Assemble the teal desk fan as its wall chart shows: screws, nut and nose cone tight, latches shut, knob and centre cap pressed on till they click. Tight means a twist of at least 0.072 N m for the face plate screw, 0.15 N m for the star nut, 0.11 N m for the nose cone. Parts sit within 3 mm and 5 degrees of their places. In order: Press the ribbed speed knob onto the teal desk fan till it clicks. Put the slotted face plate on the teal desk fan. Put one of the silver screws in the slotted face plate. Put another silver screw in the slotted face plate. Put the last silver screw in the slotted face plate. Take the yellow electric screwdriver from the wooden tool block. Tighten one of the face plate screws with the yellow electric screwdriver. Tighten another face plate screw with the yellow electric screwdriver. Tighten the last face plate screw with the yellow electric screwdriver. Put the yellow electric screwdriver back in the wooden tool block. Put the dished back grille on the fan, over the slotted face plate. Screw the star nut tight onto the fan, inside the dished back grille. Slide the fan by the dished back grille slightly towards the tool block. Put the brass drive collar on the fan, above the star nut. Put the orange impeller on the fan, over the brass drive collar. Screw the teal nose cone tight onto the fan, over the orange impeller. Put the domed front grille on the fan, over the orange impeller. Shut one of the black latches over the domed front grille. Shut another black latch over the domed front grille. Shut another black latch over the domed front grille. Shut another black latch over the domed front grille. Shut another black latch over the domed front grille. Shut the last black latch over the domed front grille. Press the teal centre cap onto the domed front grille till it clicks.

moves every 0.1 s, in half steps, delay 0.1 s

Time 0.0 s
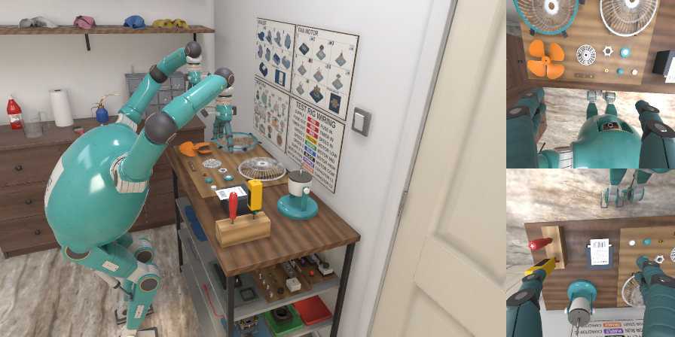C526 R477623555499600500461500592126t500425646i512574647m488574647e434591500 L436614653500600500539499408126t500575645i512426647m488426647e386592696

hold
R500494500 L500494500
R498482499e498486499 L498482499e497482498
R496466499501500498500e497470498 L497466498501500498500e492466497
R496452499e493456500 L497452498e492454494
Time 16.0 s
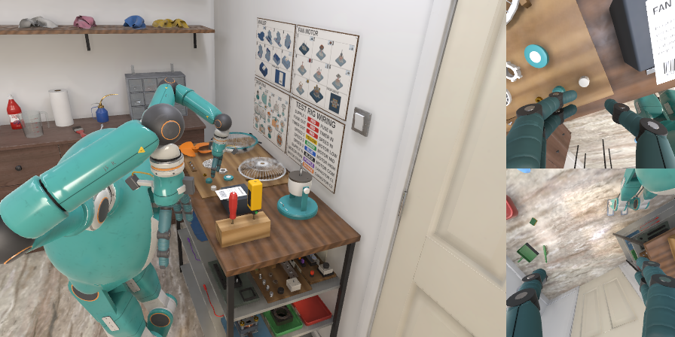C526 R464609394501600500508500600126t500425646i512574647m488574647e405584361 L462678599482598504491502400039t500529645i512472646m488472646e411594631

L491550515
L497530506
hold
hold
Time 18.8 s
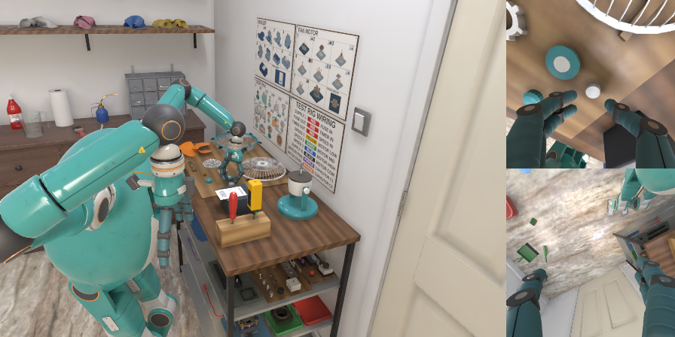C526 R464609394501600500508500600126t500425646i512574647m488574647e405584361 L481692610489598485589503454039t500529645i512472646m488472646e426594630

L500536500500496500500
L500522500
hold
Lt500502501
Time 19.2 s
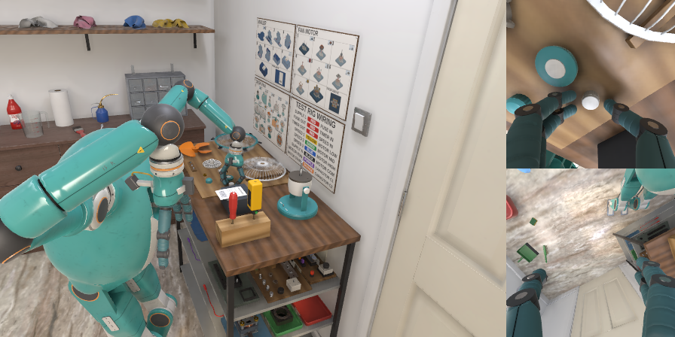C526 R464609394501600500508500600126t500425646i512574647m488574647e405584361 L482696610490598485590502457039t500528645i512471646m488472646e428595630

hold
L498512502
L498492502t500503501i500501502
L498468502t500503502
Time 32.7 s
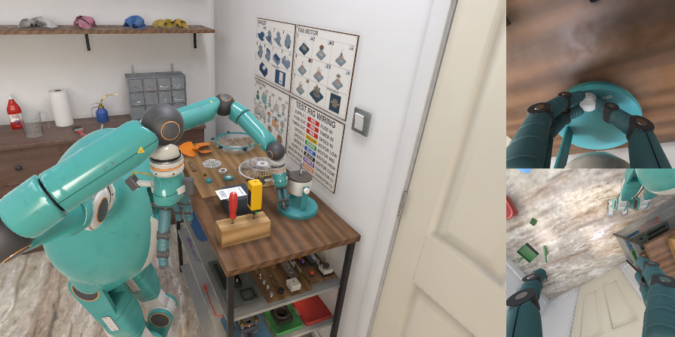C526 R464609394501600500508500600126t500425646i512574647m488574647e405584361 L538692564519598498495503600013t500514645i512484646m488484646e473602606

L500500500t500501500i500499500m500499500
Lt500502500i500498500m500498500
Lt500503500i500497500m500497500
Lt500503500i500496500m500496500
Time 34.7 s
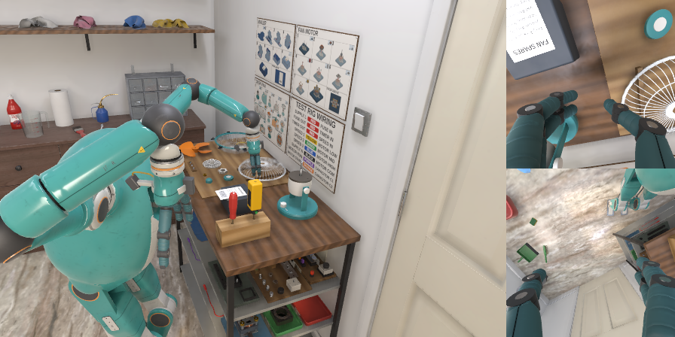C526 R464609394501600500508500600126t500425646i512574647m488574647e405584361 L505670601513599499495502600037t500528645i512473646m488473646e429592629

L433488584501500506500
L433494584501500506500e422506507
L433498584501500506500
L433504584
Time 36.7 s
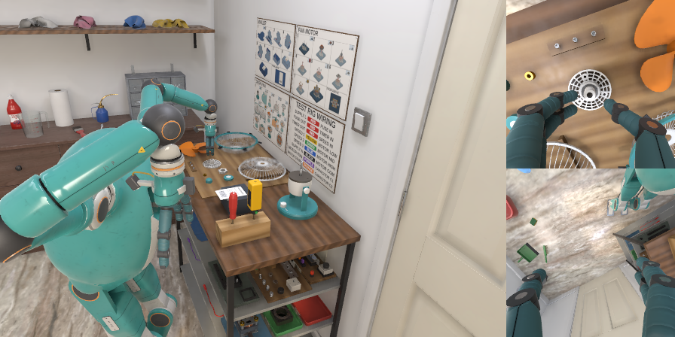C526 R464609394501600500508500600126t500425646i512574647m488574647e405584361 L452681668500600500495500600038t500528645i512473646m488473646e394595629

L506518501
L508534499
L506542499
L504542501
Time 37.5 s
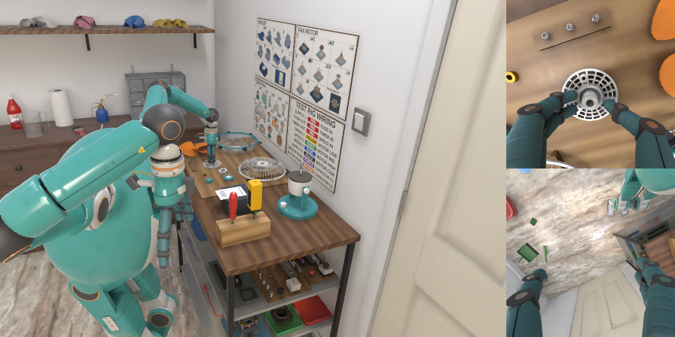C526 R464609394501600500508500600126t500425646i512574647m488574647e405584361 L454693667500600500495500600038t500528645i512473646m488473646e402596630

hold
hold
hold
hold
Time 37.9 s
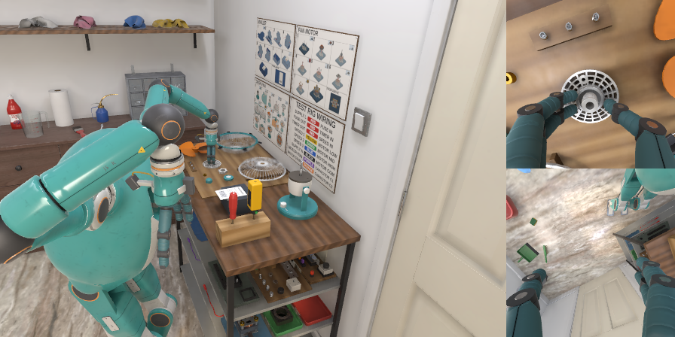C526 R464609394501600500508500600126t500425646i512574647m488574647e405584361 L454693668500600500495500600038t500528645i512473646m488473646e402595630

Lt500495500i500504500m500504500
hold
Lt500495500i500504500m500504500
Lt500495500i500504500m500504500
Lt500495500i500504500m500504500
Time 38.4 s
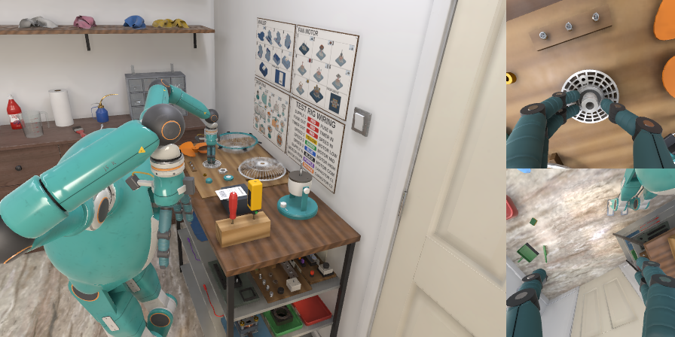C526 R464609394501600500508500600126t500425646i512574647m488574647e405584361 L454693668500600500495500600027t500522645i512478646m488478646e402595630

Lt500495500i500504500m500504500
Lt500495500i500504500m500504500
Lt500495500i500504500m500504500
Lt500495500i500504500m500504500
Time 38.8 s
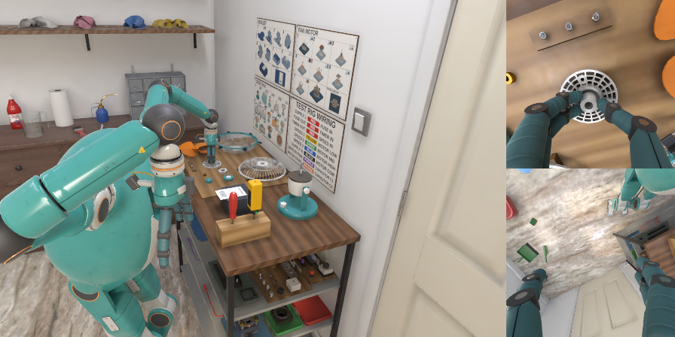C526 R464609394501600500508500600126t500425646i512574647m488574647e405584361 L454693668500600500495500600017t500516646i512482646m488482646e402595630

Lt500501500i500504500m500499500
Lt500497498i500502499m500502499
Lt500492496i500505498m500505498
Lt500489496i500505498m500507498
Lt500491497
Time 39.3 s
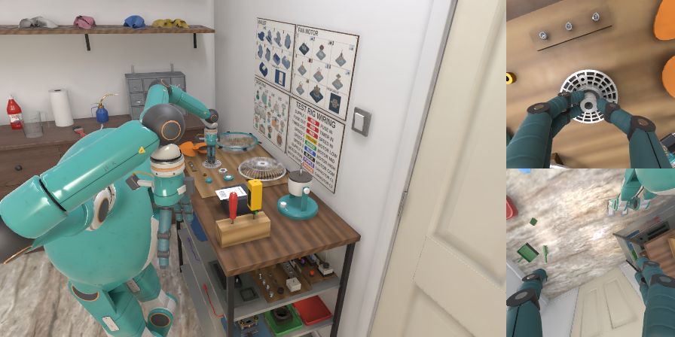C526 R464609394501600500508500600126t500425646i512574647m488574647e405584361 L454693668500600500495500600015t500515645i512484646m488483646e402595630

Li500506498
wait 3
L508474491
L517448481500504500500
L533440459500520500500
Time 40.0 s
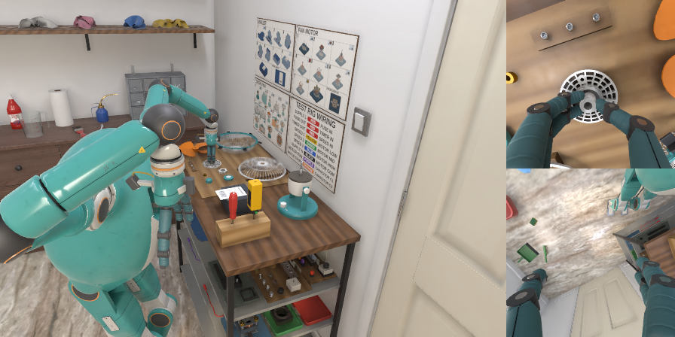C526 R464609394501600500508500600126t500425646i512574647m488574647e405584361 L455690666500600500496500600014t500515645i512484646m488483646e400594630

L549444437498538502500t500492497m500507498e490496498
L559450425498548502500e502500500
L564456424500552500500t500491497i500507498m500508498e514498502
L562460421500554502500i500507497m500508497e524498504
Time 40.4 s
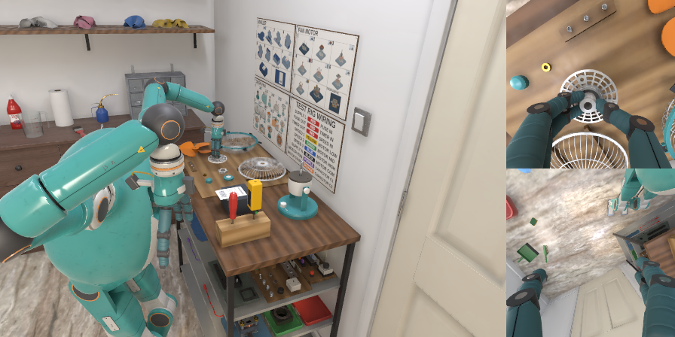C526 R464609394501600500508500600126t500425646i512574647m488574647e405584361 L465678653500600500524500597014t500515645i512484646m488483646e400593629

L564458420498552500500t500490496i500508497e530500505
L564460420498552500500
L564458420498552500500m500508497
L565456418498554500500
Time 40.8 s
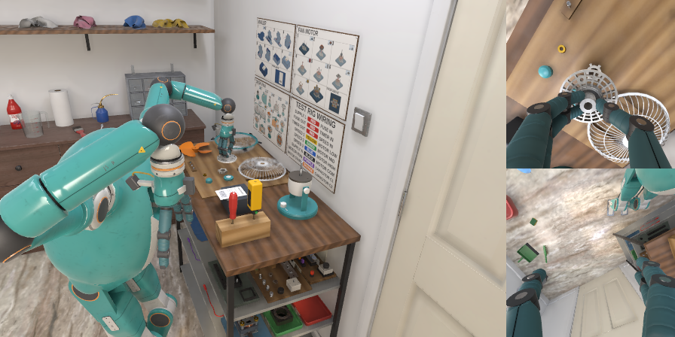C526 R464609394501600500508500600126t500425646i512574647m488574647e405584361 L478669636500600500559500580014t500514645i512484646m488483646e407593630

L562458419498552502500
L562460421500552502500
L564458422500552500500
L564458422498552500500
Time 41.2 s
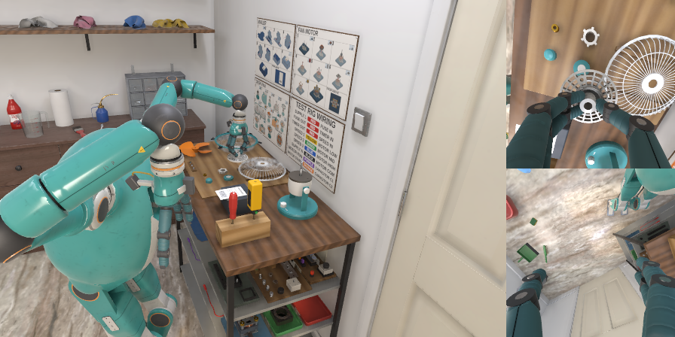C526 R464609394501600500508500600126t500425646i512574647m488574647e405584361 L492660618499600500586500551014t500514645i512484646m488483646e421592630

L564458422498552500500
L564458420498552500500
L564458420500552500500
L562458421500552500500
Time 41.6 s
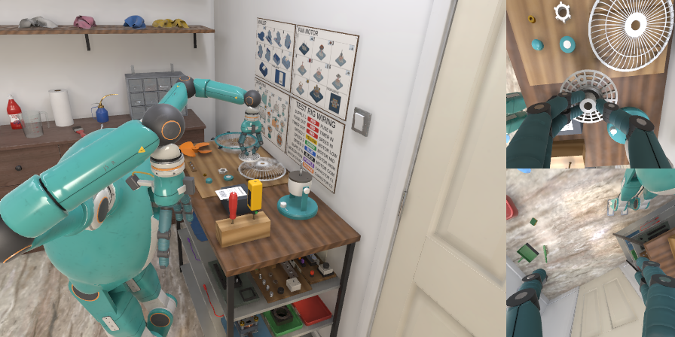C526 R464609394501600500508500600126t500425646i512574647m488574647e405584361 L505651601500600500599500514014t500514645i512484646m488483646e438590626

L562458419498552500500e580482461
L562458419498552500500e579478454
L562458421500550500500
L556464430500546500500
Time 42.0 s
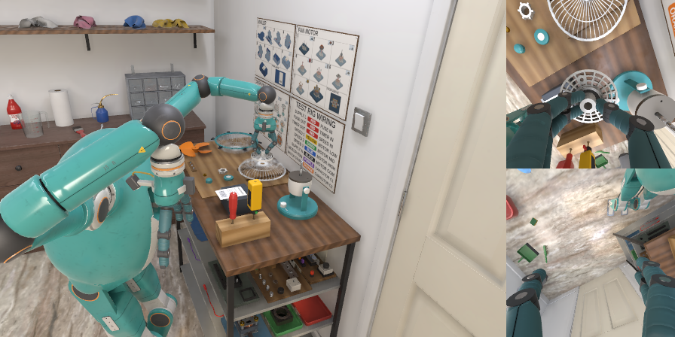C526 R464609394501600500508500600126t500425646i512574647m488574647e405584361 L519642584499600500597501476014t500514645i512484646m488483646e455586617

L549466437500540498500
L541472448500532498500
L533478459500524500500
L518488477498512500500m500509497
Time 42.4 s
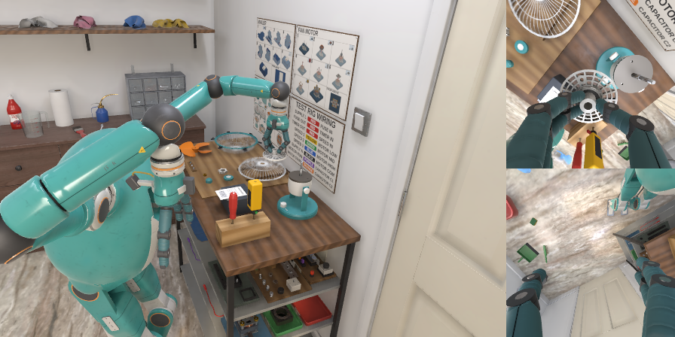C526 R464609394501600500508500600126t500425646i512574647m488574647e405584361 L529635571500600500587500450014t500514645i512484646m488483646e466584608

Lt500489496
L500500500
Li500508497
L504500501
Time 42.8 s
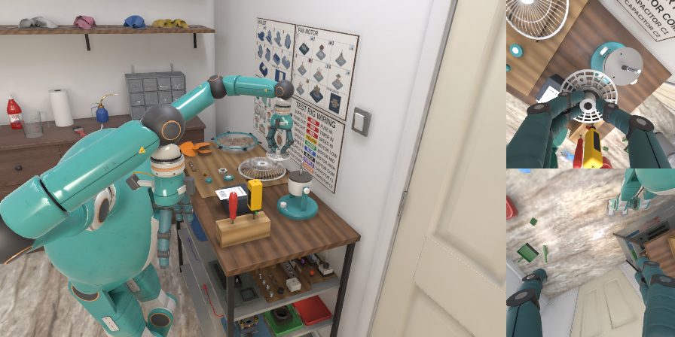C526 R464609394501600500508500600126t500425646i512574647m488574647e405584361 L530634569500600499585500447014t500514645i512484646m488483646e466584607

L527500498502500500500
L549500496
L561500496502500498500
L565498497
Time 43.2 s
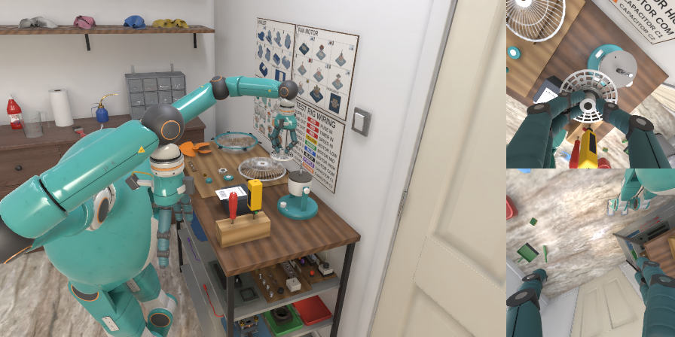C526 R464609394501600500508500600126t500425646i512574647m488574647e405584361 L537634569500600500585500447014t500514645i512484646m488483646e472585601

L565498497
L561502496502502498500
L549518496
L535534498
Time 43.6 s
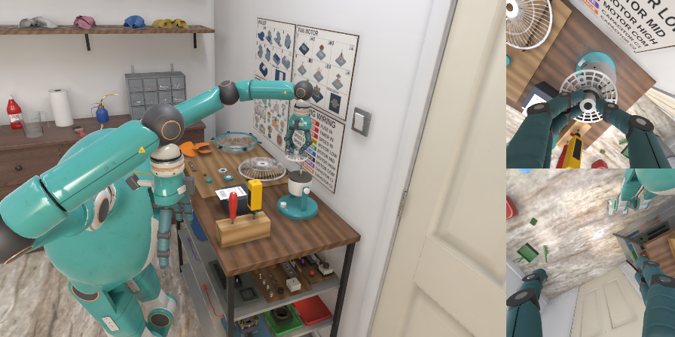C526 R464609394501600500508500600126t500425646i512574647m488574647e405584361 L551634568500600501584500446014t500514645i512484646m488483646e481588590

L518548501
L506550501
L500542502
L500528500
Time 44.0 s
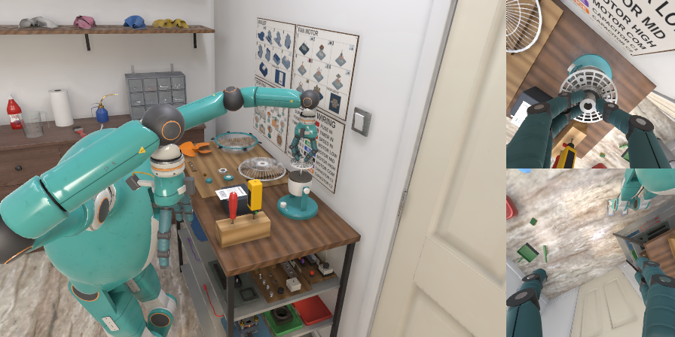C526 R464609394501600500508500600126t500425646i512574647m488574647e405584361 L554644568501600501584500446014t500514645i512484646m488483646e483592589

L500514500
hold
hold
hold
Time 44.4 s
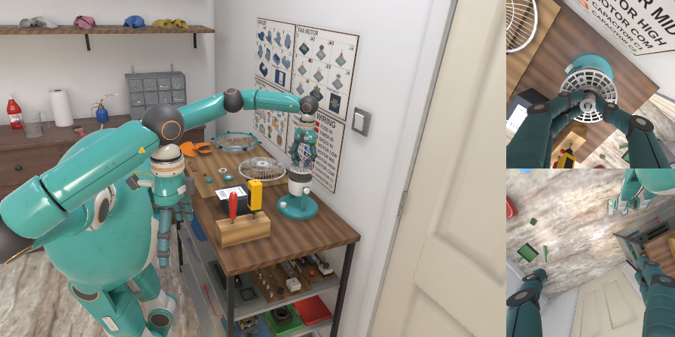C526 R464609394501600500508500600126t500425646i512574647m488574647e405584361 L554647568501600501584500446014t500514645i512484646m488483646e483593590

L500502498
L500504498
L500506498
L500506500
hold
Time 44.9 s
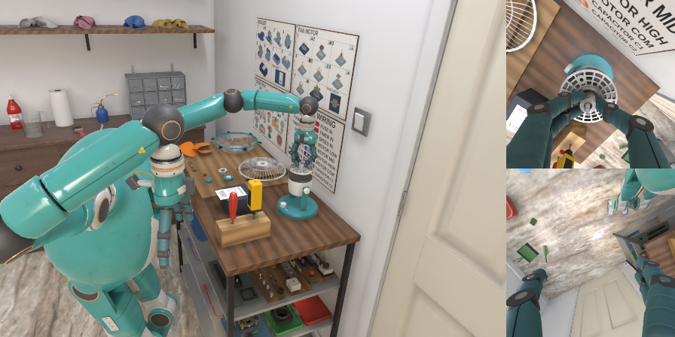C526 R464609394501600500508500600126t500425646i512574647m488574647e405584361 L554648568501600501584500446014t500514645i512484646m488483646e483594590

hold
L500500500
hold
L500502500
L500510500
L500520500e498502502
L500526500
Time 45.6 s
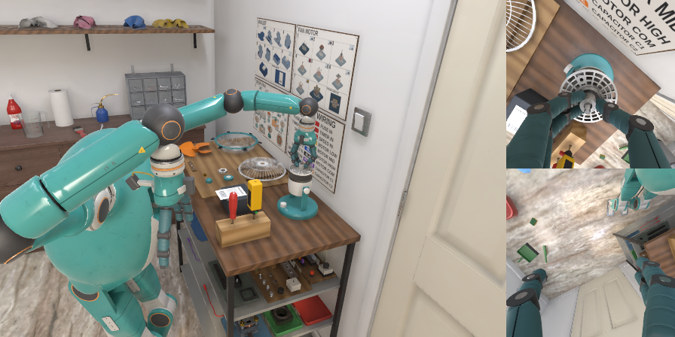C526 R464609394501600500508500600126t500425646i512574647m488574647e405584361 L554649568501600501584500446014t500514645i512484646m488483646e483594590

L500526500
L500526500
L498518500
hold
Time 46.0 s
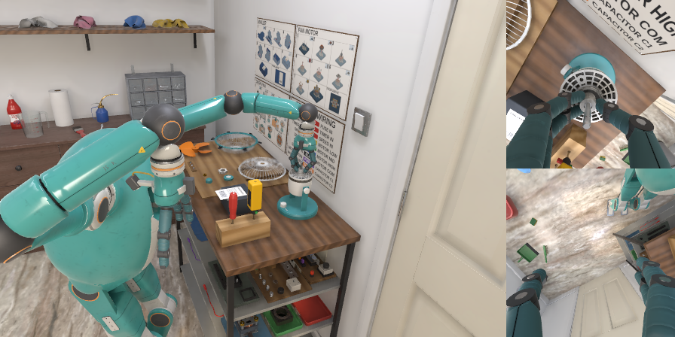C526 R464609394501600500508500600126t500425646i512574647m488574647e405584361 L554655568501600501585500447014t500514645i512484646m488483646e483596591

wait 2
Lt500494498i500504499m500505499
L500500498t500501500i500501500m500500501
Lt500502500i500498500m500498500
L500498500t500503500i500497500m500497500
L500486500t500503500i500496500m500496500
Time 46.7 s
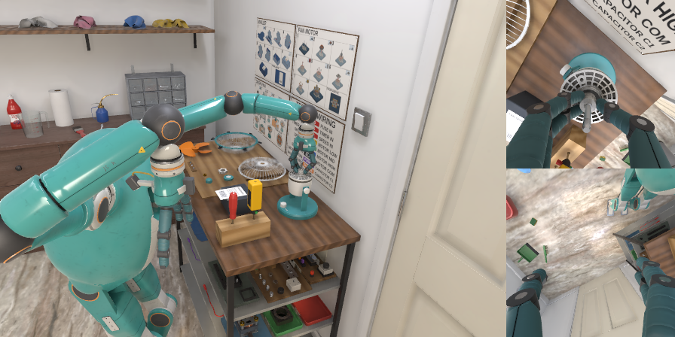C526 R464609394501600500508500600126t500425646i512574647m488574647e405584361 L554655568501600501585500447017t500516645i512483646m488481647e483596591

L500468500t500508500i500493500m500493500
L500450500m500496500
L500442500i500497500m500498500
L500438500
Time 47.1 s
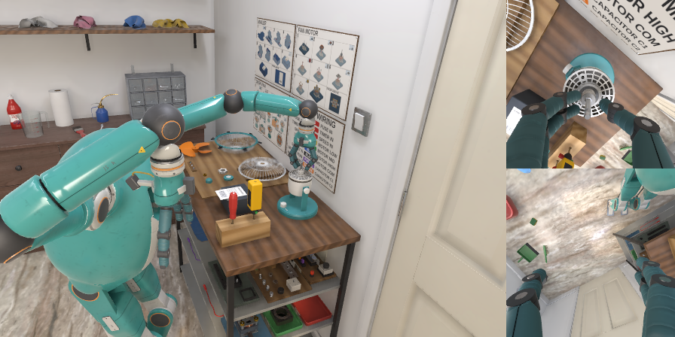C526 R464609394501600500508500600126t500425646i512574647m488574647e405584361 L554647568501600501584500446030t500523646i512476646m488476647e483592590

L500440498t500501500
L500462498
L500488500
hold
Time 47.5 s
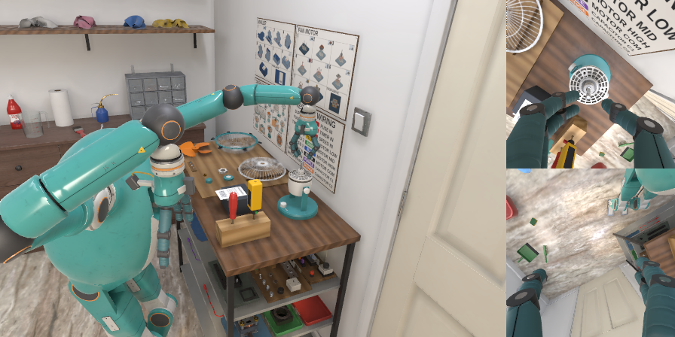C526 R464609394501600500508500600126t500425646i512574647m488574647e405584361 L554637568501600501584500446032t500525646i512476646m488476647e483589588

hold
Lt500501500
Lt500508502i500493502m500493502
Lt500521505i500477505m500478504
Lt500536503i500462503m500461502
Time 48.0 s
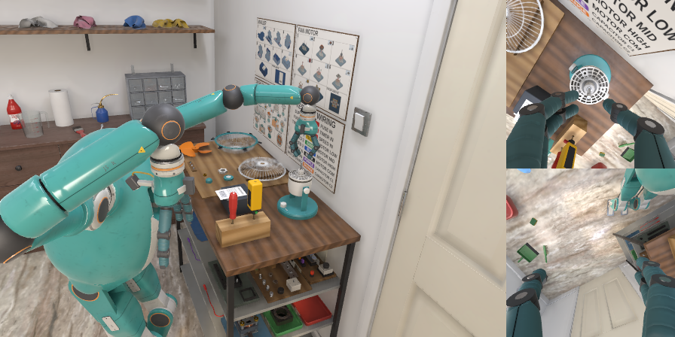C526 R464609394501600500508500600126t500425646i512574647m488574647e405584361 L554638568501600501584500446047t500533648i512469649m488469649e483589588

Lt500539499i500462499m500459498
Lt500528496i500472496m500472496
Lt500517496i500483496m500484496
Lt500509497
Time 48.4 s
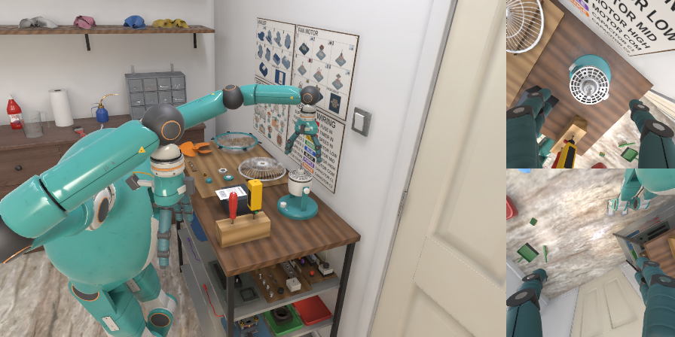C526 R464609394501600500508500600126t500425646i512574647m488574647e405584361 L554638568501600501584500446124t500571647i512430648m488430647e483589588

hold
Lt500502499 B500500499
B499499490
B498497477
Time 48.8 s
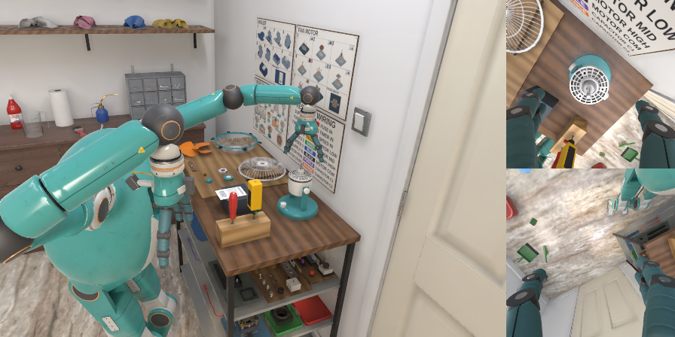C526 R463609393501600500509500600126t500425646i512574647m488574647e403584361 L555638566501600501584500446126t500575645i512426647m488426646e483589587

B498496470
B498497476
hold
L502500504
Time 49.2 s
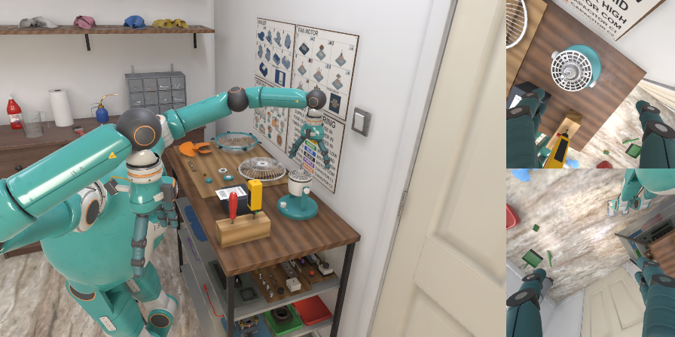C526 R455609387501600500516500599126t500425646i512574647m488574647e394584360 L558637554501600502580500440126t500576645i512426647m488426646e488589580

hold
hold
hold
hold
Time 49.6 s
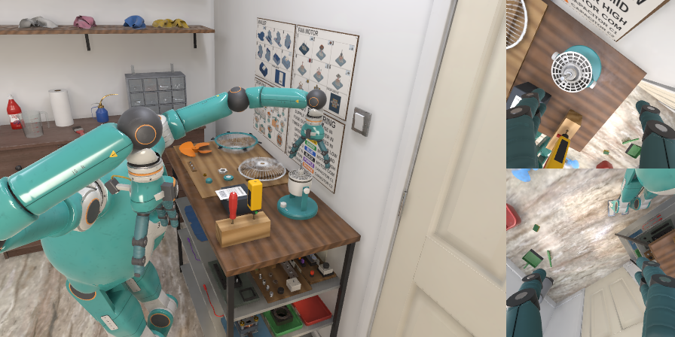C526 R456609388501600500516500599126t500425646i512574647m488574647e394584360 L558637555501600501580500440126t500576645i512426647m488426646e488589580

hold
hold
L475504514500498500500t500492500i500507500m500507500
L447508527500494500500t500487500i500512500m500513500
L424512541500488500500t500488500i500511500m500512500
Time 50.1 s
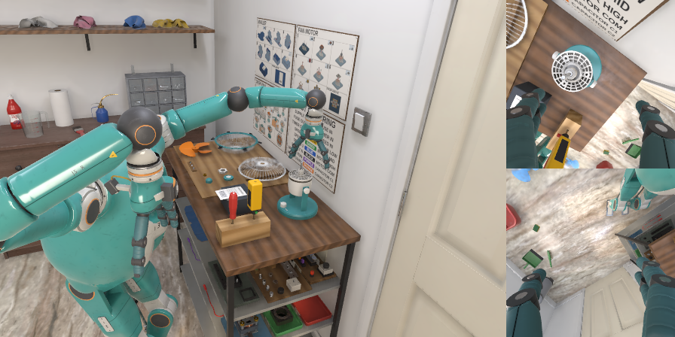C526 R456609388501600500516500599126t500425646i512574647m488574647e394584360 L555638557501600502581500441124t500571646i512430647m488430647e484588587

L413518546500482502500t500491500i500510499m500511500
L407520549498480502500t500493500i500510499m500512500
L405522549498480502500t500494500i500511500m500512500
L405522549500480502500t500494500i500512500m500512500
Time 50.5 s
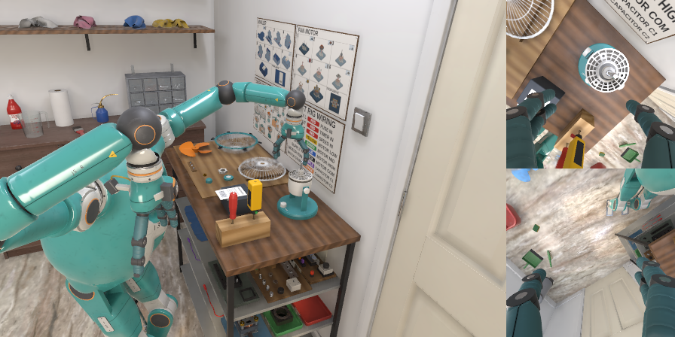C526 R456609388501600500516500599126t500425646i512574647m488574647e394584360 L536642567501600501588500452097t500559646i512444646m488446647e469588606

L403522549500480502500t500493500i500512497m500512495
L405520547500482502500t500493500i500512493m500512491
L405522549500482502500t500492500i500513487m500513485
L407522549500480502500t500491498i500512487m500511488
